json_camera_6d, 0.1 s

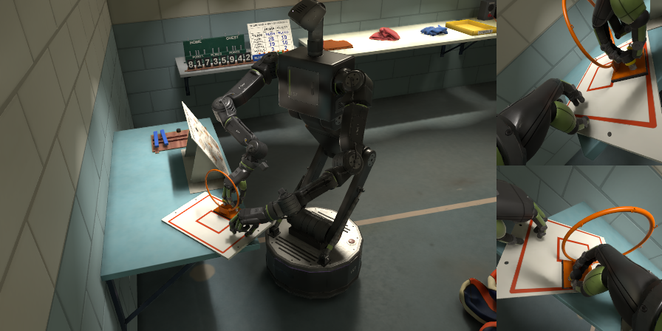R -47 143 1648, 5 91 42, -92 21 -33, 17, tips 14 31 124, 24 63 126, 6 63 125, -10 40 65, -21 39 58. L -26 241 1535, -36 79 51, 93 35 10, 30, tips 15 -25 124, 24 -69 125, 6 -70 125, -10 -40 66, -22 -39 59. Base. Camera 1724, -6 -86 -51
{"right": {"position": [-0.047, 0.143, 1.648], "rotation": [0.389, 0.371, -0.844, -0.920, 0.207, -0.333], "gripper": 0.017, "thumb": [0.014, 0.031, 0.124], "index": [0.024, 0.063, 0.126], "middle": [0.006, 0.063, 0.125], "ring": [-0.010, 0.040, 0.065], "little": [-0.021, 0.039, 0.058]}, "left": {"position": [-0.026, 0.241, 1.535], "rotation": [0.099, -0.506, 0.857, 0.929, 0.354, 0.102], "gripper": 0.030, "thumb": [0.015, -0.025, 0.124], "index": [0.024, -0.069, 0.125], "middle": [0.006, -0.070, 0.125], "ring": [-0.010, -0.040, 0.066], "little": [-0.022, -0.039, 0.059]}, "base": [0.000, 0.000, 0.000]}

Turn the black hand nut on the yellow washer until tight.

{"right": {"position": [-0.047, 0.144, 1.647], "rotation": [-0.090, 0.420, -0.903, -0.995, -0.003, 0.098], "gripper": 0.001, "thumb": [0.016, 0.049, 0.119], "index": [0.022, 0.053, 0.123], "middle": [0.005, 0.056, 0.121], "ring": [-0.010, 0.040, 0.062], "little": [-0.021, 0.039, 0.056]}, "left": {"position": [-0.023, 0.248, 1.541], "rotation": [0.100, -0.508, 0.856, 0.931, 0.351, 0.100], "gripper": 0.042, "thumb": [0.015, -0.012, 0.126], "index": [0.024, -0.069, 0.125], "middle": [0.006, -0.070, 0.125], "ring": [-0.010, -0.040, 0.066], "little": [-0.021, -0.039, 0.060]}, "base": [0.000, 0.000, 0.000]}
